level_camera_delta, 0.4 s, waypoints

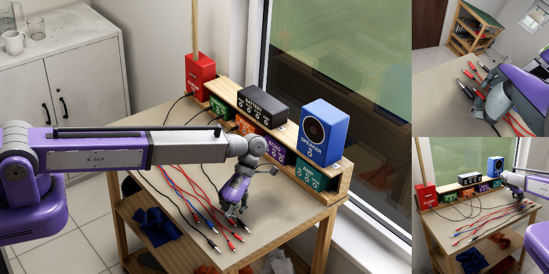R 93 1189 1151, 4 99 -13, -63 -7 -77, 8, tips 17 29 104, 18 67 105, 6 36 86, -8 31 78, -18 32 70. Base. Camera 2053, 0 61 80, 100 0 0

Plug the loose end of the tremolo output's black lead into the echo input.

R506511498500510499501t500499499i499500500m500499500r500500500l501500500 B500500500
